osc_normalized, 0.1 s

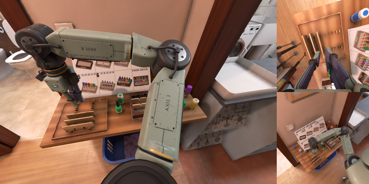R 540 266 125, 0 -1 -100, 100 -5 0, 16. Base. Camera 238 1 475, 72 1 -70, 1 -100 0

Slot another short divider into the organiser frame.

[-0.032, 0.100, -0.057, 0.000, 0.000, 0.099, 0.73, 0.000, 0.000, 0.000]
